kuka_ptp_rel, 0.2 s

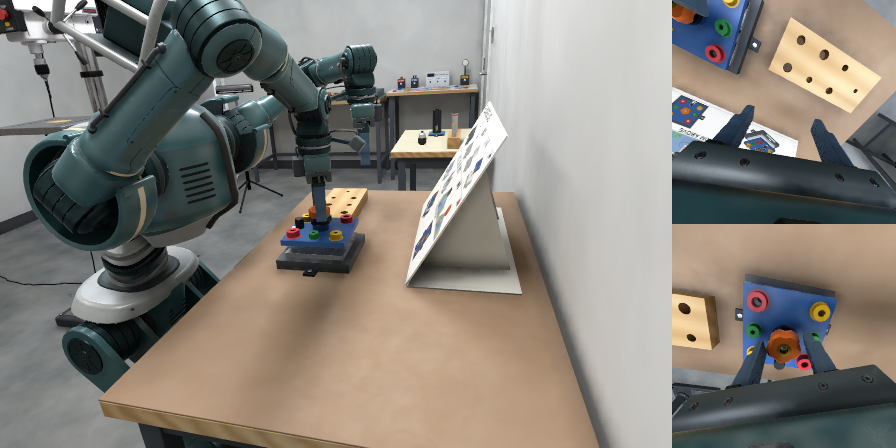R joints 131 -3 -110 104 -51 64 67, 302 79 100, -1 0 -100, 39 -92 0, 52. L joints 134 63 -112 120 -65 96 -111, 358 269 168, 0 0 -100, -26 97 0, 80. Torso joints 277. Base. Camera 570 -701 395, -27 89 -37, 96 26 -7

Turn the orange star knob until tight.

R: PTP_REL {A1 -4.34, A2 1.66, A3 3.53, A4 0.22, A5 -4.64, A6 3.50, A7 -20.71}
